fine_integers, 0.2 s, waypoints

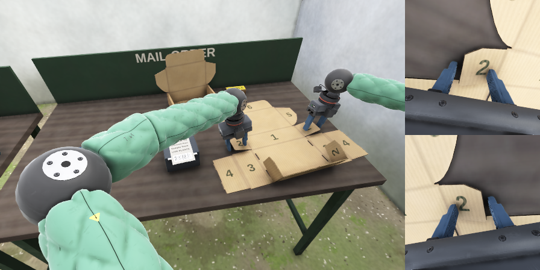R 877 -236 839, -1 16 -99, 7 -99 -16, 55. L 850 109 839, 1 -15 -99, 8 -99 15, 55. Base. Camera 313 349 1416, 73 -14 -67, -21 -98 -3
87689,-23571,83857,-29833,-1114,119,5488,85023,10947,83864,29859,1178,68,5465,0,0,0

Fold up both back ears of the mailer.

87609,-22687,85068,-29961,-1119,111,5488,85195,10044,85056,29907,1177,79,5465,-4,7,2
